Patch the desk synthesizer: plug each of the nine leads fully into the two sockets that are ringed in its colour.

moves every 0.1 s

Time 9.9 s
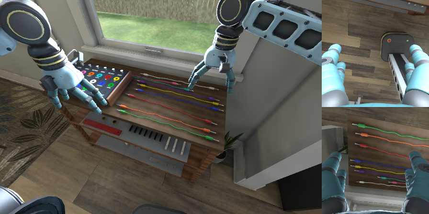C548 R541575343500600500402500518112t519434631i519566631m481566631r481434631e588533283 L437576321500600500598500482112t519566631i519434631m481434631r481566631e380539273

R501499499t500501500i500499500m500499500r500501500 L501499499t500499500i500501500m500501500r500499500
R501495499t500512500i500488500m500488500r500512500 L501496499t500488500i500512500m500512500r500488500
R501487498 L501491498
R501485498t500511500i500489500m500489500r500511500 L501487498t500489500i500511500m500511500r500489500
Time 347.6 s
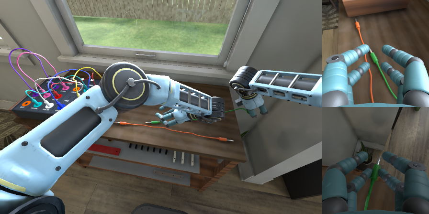C549 R602614346561579505508500400023t519480631i519519631m481512633r481487634e599542278 L500615341424555534541500591020t518518631i519482631m481482631r481518631e478548304

hold
L491507501501500503500t500502501i500497500m500498500r500502500
L483514504502499505500e497517504
Re499501501 L475526508503498508500t500502500m500498500r500502500e494529505
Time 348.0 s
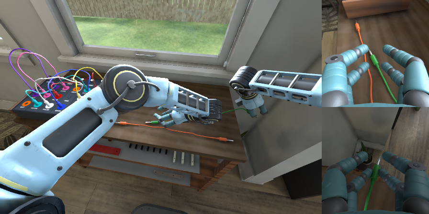C548 R602614346561579505508500400023t519480631i519519631m481512633r481487634e598542278 L497618342421552534540500592024t518520631i519480631m481480631r481520631e477550304

L471533509504498509500e495536504
L476534507e494537503
L485529504502500505500e497533499
L493519501501500502500e499522498
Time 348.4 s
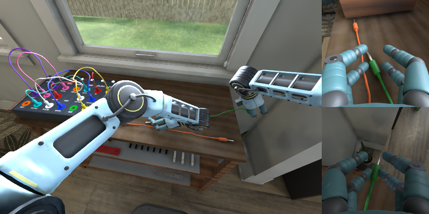C549 R602614345561579505508500400023t519480631i519519631m481512633r481487634e599542278 L491628345417544534539501592025t518521631i519479631m481480631r481520631e475560305

Le500512498
hold
hold
hold
Lt500496500i500505500m500505500r500494500
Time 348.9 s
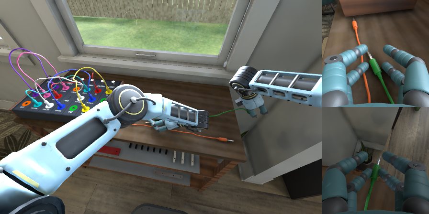C548 R602614346561579505508500400023t519480631i519519631m481512633r481487634e599542278 L490630345417544535539501592025t518521631i519479631m481480631r481520631e475563305

hold
Lt500496500i500505500r500494500
Lt500495500i500505500m500506500r500494500
Li500505500m500506499r500494499
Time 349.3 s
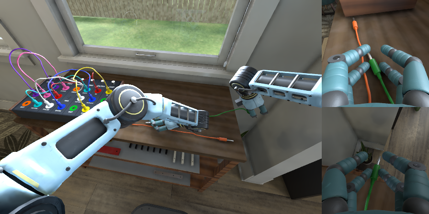C548 R602614346561579505508500400023t519480631i519519631m481512633r481487634e599542278 L490629345417544534539501592015t518516631i519484631m481481632r481514631e475563305

Lt500495500i500505500m500507499r500494499
Lt500495500i500505500m500503499r500499500
Lt500495500i500505500
Lt500495500i500505500
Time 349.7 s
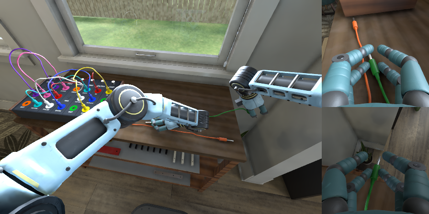C548 R602614346561579505508500400023t519480631i519519631m481512633r481487634e598542278 L490629345417544534539501592003t518510631i519490631m481482632r481512632e475563305

Lt500495500i500505500
Lt500495500i500505500m500502499
Lt500495500i500505500
Lt500494499i500506499
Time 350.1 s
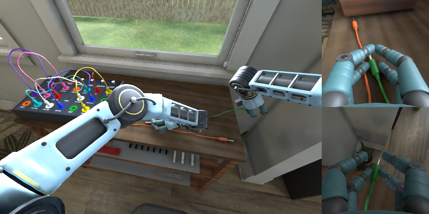C548 R602614346561579505508500400023t519480631i519519631m481512633r481487634e599542278 L490629345417544534539501592000t518506632i519493632m481481632r481512632e475563305

Lt500495498i500508497m500507498r500493498
Lt501483490i500526484m500526488r500475487
Lt501472480i500542466m500543472r500459470
Lt500465470i500548448m500551456r500454454
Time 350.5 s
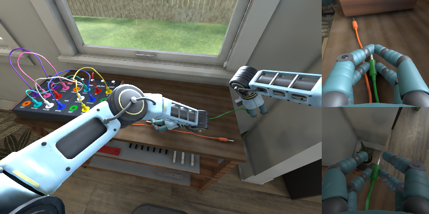C548 R602614346561579505508500400023t519480631i519519631m481512633r481487634e599542278 L490630345417544534539501592000t519503630i519494632m481483631r481506630e475563305

Lt500466471i500548448m500550455r500456455
Lt500467472r500457456
hold
L499499499t500468473
L499494499
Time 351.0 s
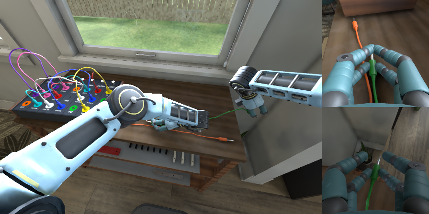C549 R602614346561579505508500400023t519480631i519519631m481512633r481487634e599542278 L490629345417544535539501592000t518502630i519494632m481484631r481506629e475563305

L499489499
R499498499
L499498499m500541462r500463462
Lm500541462r500465464
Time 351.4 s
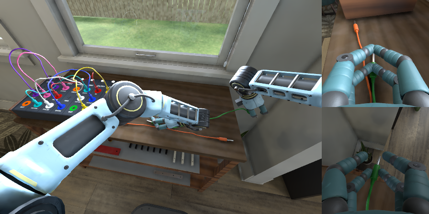C549 R602614346561579505508500400023t519480631i519519631m481512633r481487634e599542278 L491627345417544535539500592000t518502630i519494632m481491628r481499626e474561305

Lt500470475i500546452m500539465r500467467
Lt500475481i500542462m500534473r500472475
Lt500480486i500536471m500527481r500479483
Lt500485489i500530478m500521486r500485488
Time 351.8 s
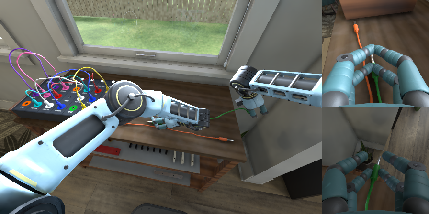C549 R602613346561579505508500400023t519480631i519519631m481512633r481487634e599542278 L491627345417544535539500592000t518503630i519494632m481491629r481500626e474561305

Lt500490492i500523483m500516490r500490492
Lt500504498i500504494m500502498r500505500
Lt500518501i500485500m500487503r500520504
Lt500520502i500480502m500483504r500523505
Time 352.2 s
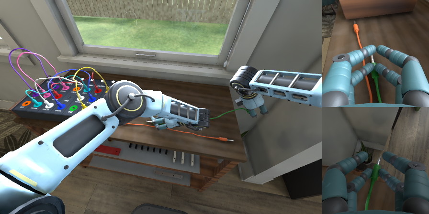C549 R602613346561579505508500400023t519480631i519519631m481512633r481487634e599542278 L491627345417544535539500592008t518514629i519490629m481487629r481510628e474561305

Lt500516502i500482503m500486503r500518504
Lt500506501i500490501r500509502
Li500497500m500499500
Lt500499500r500500501
Lt500498500i500501500r500499500
Lm500501500
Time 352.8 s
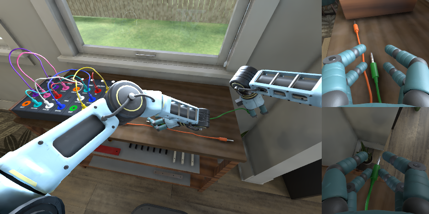C549 R602613346561579505508500400023t519480631i519519631m481512633r481487634e599542278 L491627345417544535539500592029t518523631i519477631m481477631r481523631e474561305

Li500502500m500502500
Lt500499500r500499500
Lr500499500
hold
Lt500499501i500501500m500501500r500499500
Lr500499500
L499497499t500499500
L500490499
L503482497500500498500
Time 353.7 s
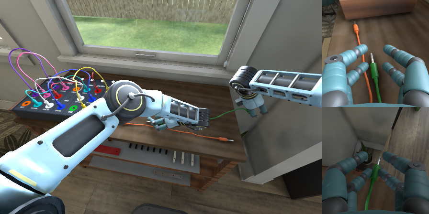C549 R602613346561579505508500400023t519480631i519519631m481512633r481487634e599542278 L491626345417544535539500592025t518521631i519479631m481479631r481521631e474560306

L511475494498500495500
L518473491497500492500
L521477491496501491500
L518484492497500492500
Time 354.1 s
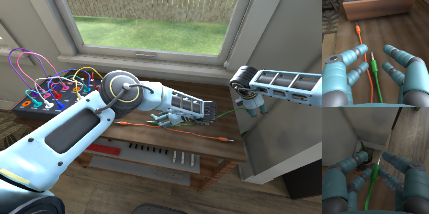C549 R602613346561579505508500400023t519480631i519519631m481512633r481487634e599542278 L496618343421551534539500592025t518521631i519479631m481479631r481521631e474554306

L511491494
L505495497499500498500
L501498498
hold
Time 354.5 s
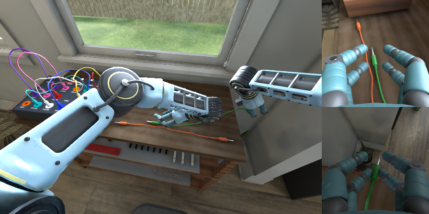C549 R602613346561579505508500400023t519480631i519519631m481512633r481487634e599542278 L499616341423554533539500592025t518521631i519479631m481479631r481521631e474553306

hold
hold
L492506501501504502500t500499500i500501500m500501500r500499500
L486514503503507505500t500497500i500505499m500505499r500496499
L480524505504511508500t501500500i500501500m500501500r500500501
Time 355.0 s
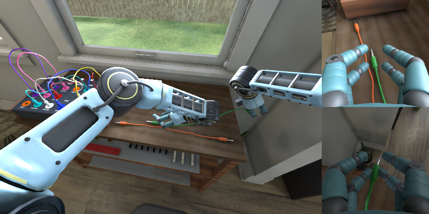C549 R602613346561579505508500400023t519480631i519519631m481512633r481487634e599542278 L496619342423551537544500590022t518519631i519481631m481481631r481519631e473553306

L478531505505512509500r500500501
L482531503504510507500t500501500r500501500
L489527501
L495517500m500499500
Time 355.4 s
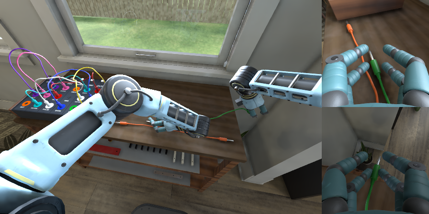C549 R602613346561579505508500400023t519480631i519519631m481512633r481487634e599542278 L492628344423544547552500585023t519520631i519481631m481481631r481520631e473558307

hold
hold
hold
hold
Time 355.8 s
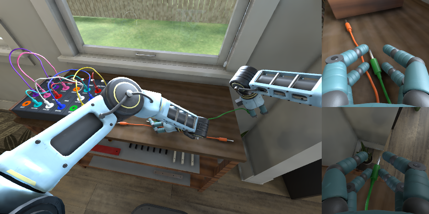C548 R602613346561579505508500400023t519480631i519519631m481512633r481487634e599542278 L491629344423543547553500585023t518520631i519481631m481481631r481520631e473559307

hold
Lt500512500i500487500m500485500r500512500
Lt500513500m500482500r500513500
Lm500480500
Lm500482500
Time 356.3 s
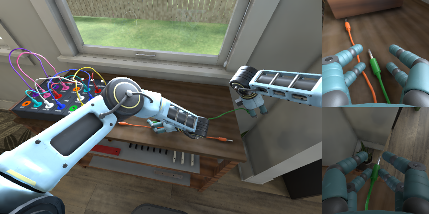C549 R602614346561579505508500400023t519480631i519519631m481512633r481487634e598542278 L491629344423543547553500585046t518532631i519470631m481471630r481531631e473559306

Lm500485500
Li500499500
hold
Lm500495501
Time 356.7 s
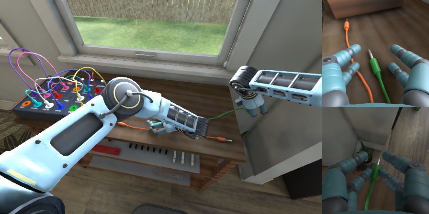C549 R602613346561579505508500400023t519480631i519519631m481512633r481487634e599542278 L491629344423544547553500585049t518533631i519468631m481461630r481533631e473559306

Lm500497501
Lm500498501
Lm500499501
Lm500500501
Lm500501501
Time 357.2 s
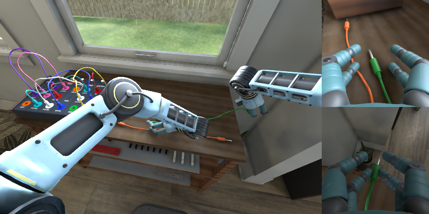C548 R602613346561579505508500400023t519480631i519519631m481512633r481487634e598542278 L491629344423544547552500585049t518533631i519468631m481462631r481533631e473559307

Lm500502500
Lm500503500
Lm500504500
Lm500505500
Lm500506500
L499499500t500494500i500506500m500507500r500494500
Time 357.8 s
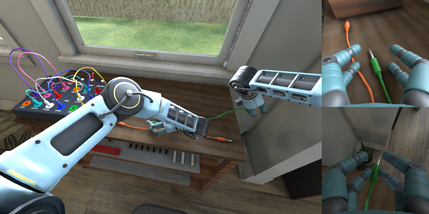C548 R602613346561579505508500400023t519480631i519519631m481512633r481487634e598542278 L491629344423544547552501585049t518533631i519468631m481463631r481533631e473559307

L499496501t500488500i500512500m500512500r500488500
L499494501t500488500m500512500
L499494500t500495500i500506500m500512500r500495500
Lt500497500i500504499m500506499r500496500
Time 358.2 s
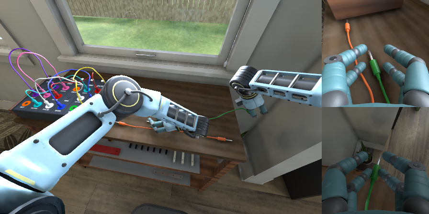C549 R602614346561579505508500400023t519480631i519519631m481512633r481487634e599542278 L491628344424544547553500585027t518522631i519478631m481475631r481523631e473558307

Lm500506499
Lt500494498i500509497m500508497r500492498
L499501500t500499500i500501500m500503500r500498500
L499503500t500493498i500510497m500510497r500490497
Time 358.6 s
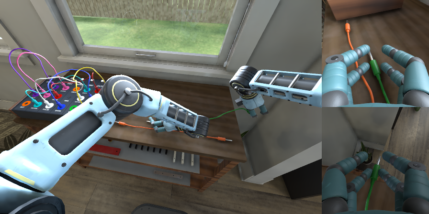C549 R602613346561579505508500400023t519480631i519519631m481512633r481487634e599542278 L491628344423544547553500585019t518518630i519483630m481481630r481518630e473558307

L499505499t500502501i500497501m500499501r500502501
L499505499
hold
Li500497501
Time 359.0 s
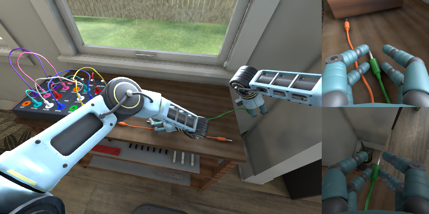C549 R602613346561579505508500400023t519480631i519519631m481512633r481487634e599542278 L491629344423544547552500585022t518520631i519481630m481481630r481519631e473559306

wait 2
Lt500495500i500504500m500504500r500496500
hold
Lt500495500i500504500r500495500
Lt500495500i500504500m500504500r500496500
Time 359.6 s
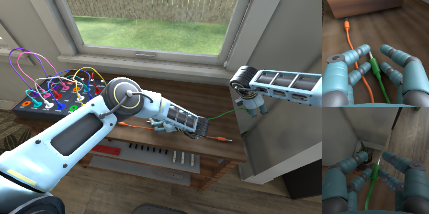C549 R602613346561579505508500400023t519480631i519519631m481512633r481487634e599542278 L492629344423544547553500585015t518515631i519484631m481484631r481516631e473559306

Lt500495500i500504500m500504500r500496500
Lt500495500i500504500r500495500
Lt500495500i500504500m500499500r500501500
Lt500495500i500504500r500501500
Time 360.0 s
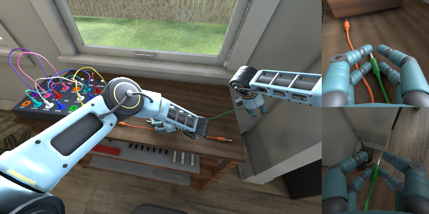C549 R602613346561579505508500400023t519480631i519519631m481512633r481487634e599542278 L492629344423544547553500585004t518509631i519489631m481485631r481515632e473559306

Lt500495500i500504500
Li500504500
Li500504500
Li500505500
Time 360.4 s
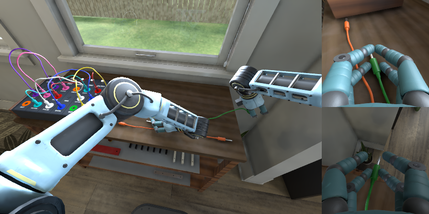C549 R602613346561579505508500400023t519480631i519519631m481512633r481487634e599542278 L492629344423544547553500585000t518506631i519492631m481484631r481515631e473559306

Lt500495498i500507497m500507498r500491497
Lt500490495i500513493m500514495r500485494
Lt500496498i500504497m500505498r500494498
Li500504498m500504499
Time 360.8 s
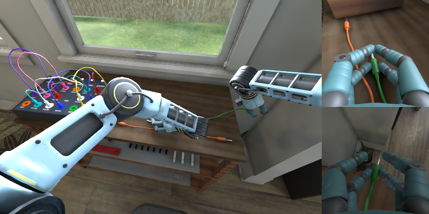C549 R602613346561579505508500400023t519480631i519519631m481512633r481487634e599542278 L491629344423544547553500585000t518504631i519492631m481486631r481512631e473559306

Lt500497499
Lt500497499i500504498
L499497499
L499491499
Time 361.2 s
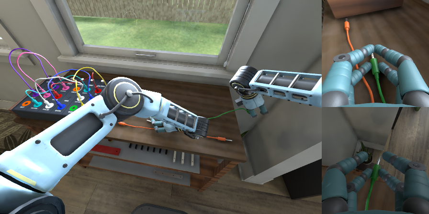C549 R602613346561579505508500400023t519480631i519519631m481512633r481487634e599542278 L492629344423544547553500585000t518504631i519492631m481485631r481512631e473559306

L498489499
L498491499t500498499
hold
hold
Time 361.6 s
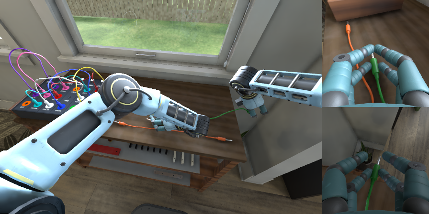C549 R602613346561579505508500400023t519480631i519519631m481512633r481487634e599542278 L491627344424544547553500585000t518505631i519492631m481485631r481512631e472557307

hold
hold
Lt500516500i500488500m500509500r500495501
Lm500510500r500492501
Lm500510501r500491501
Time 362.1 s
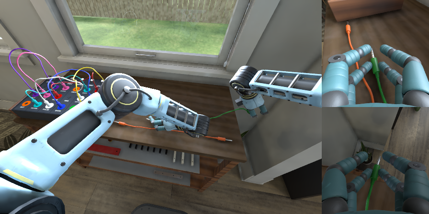C549 R602613346561579505508500400023t519480631i519519631m481512633r481487634e599542278 L491627344423544547553500585018t518518631i519483631m481487633r481513633e472557307

Lt500505500m500513498r500487498
Lt500501500m500516495r500484495
Lm500517492r500485493
hold
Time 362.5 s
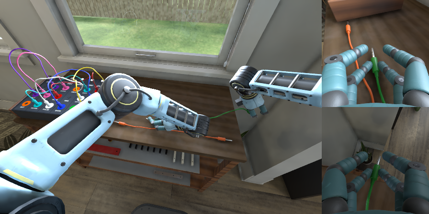C549 R602613346561579505508500400023t519480631i519519631m481512633r481487634e599542278 L491627344423544547553500585024t518520631i519480631m481487634r481512634e472557307

hold
hold
R490492499500502502500 L499489499500500499500
R479483498501503505500 L497477499499499498500
R461470497501506511500 L492461498497496492500
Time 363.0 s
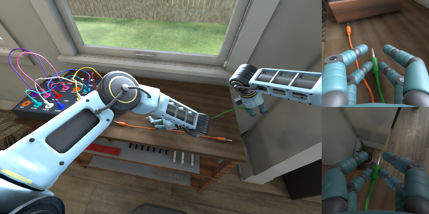C549 R600612345559580504506500400023t519480631i519519631m481512633r481487634e598541278 L491624344424544547552500585024t518520631i519480631m481488634r481512634e471555307

R447458496501509515500 L485450497494493484500e461453512
R436449496501511518500 L477443495491489475500e443440510
R430445495501513520500 L471440494488486468500
R426445495502512521500 L468439492487483464500
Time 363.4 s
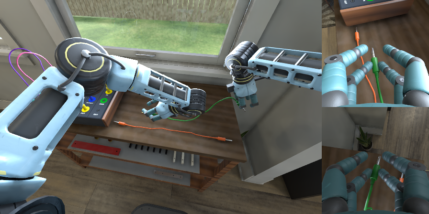C549 R581598345544590500495502400023t519480631i519519631m481512633r481487634e595535279 L485608343432564535544497590024t518520631i519480631m481488634r481512634e455538311

R425446495503512521500 L466438492487482462500
R423449496506511520500 L464438491489481461500
R421451497508511520500 L463439491493479461500
R419454497511510519500 L462441489498477463500
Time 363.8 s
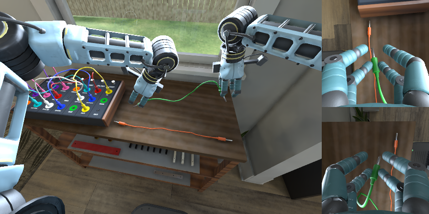C549 R557581344524597501482506402023t519480631i519519631m481512633r481487634e589530281 L475589340461591514522494597024t518520631i519480631m481488634r481512634e425528307

R418457498513510519500e475482505 L462443488502475464500
R417459498514509518500 L463446487506472467500
R417460498515509518500 L464449487510470469500
R417460498515509518500 L465451486512469471500
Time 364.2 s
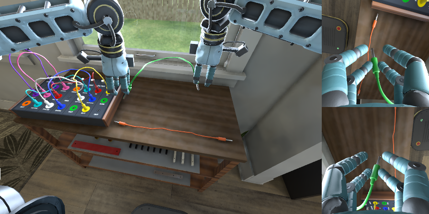C549 R530568344505599514470515406023t519480631i519519631m481512633r481487634e581524282 L464572337495599513490486598024t518520631i519480631m481488634r481512634e400529294

R418461499515509518500 L466453486513469472500
R419462499515509517500 L467454486513469473500
R424464499515508516500 L469457486513471475500
R437470499512506514500 L475465488510476479500
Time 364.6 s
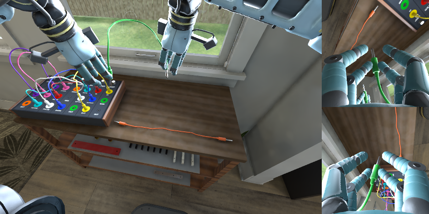C548 R504556344490595530457524413023t519480631i519519631m481512633r481487634e570520283 L454557333517594530452481586024t518520631i519480631m481488634r481512634e384536279

R454478499509505511500 L482474491508482485500
R473486499506503507500 L490485495504489491500
hold
L500497499
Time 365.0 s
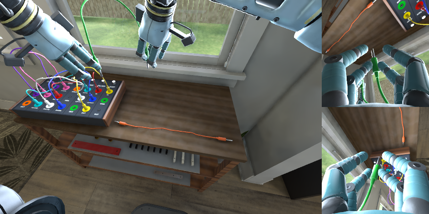C548 R492550345483591538451526417023t519480631i519519631m481512633r481487634e564518283 L449550331524588540437483576024t518520631i519480631m481488634r481512634e380540273

hold
hold
hold
hold
